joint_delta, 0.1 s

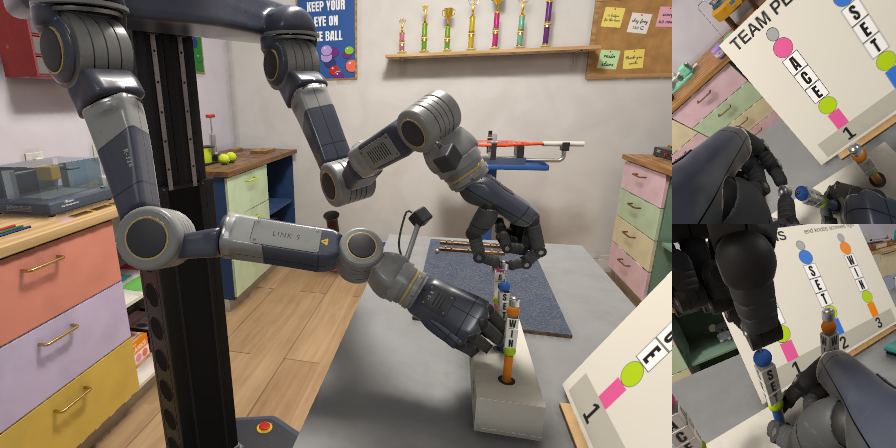R joints -7 30 -39 56 -29 -26 110, 631 87 77, 38 65 -66, 91 -40 14, 0, tips 16 36 124, 17 56 125, 6 45 63, -10 43 56, -22 41 51. L joints -12 43 -13 69 -19 -86 47, 626 95 175, 1 0 -100, -89 -45 -1, 2, tips 17 -33 107, 18 -57 108, 7 -44 71, -10 -41 63, -21 -40 57. Torso joints 667. Base. Camera 826 -493 412, -64 72 -28, 75 66 -2

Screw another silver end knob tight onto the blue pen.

R501499500502500500499500t502515495i502484493m500500500r500500500l501499501 L499499500487499514505498t500499499i500502500m500500500r500500500l500500501 B500500500
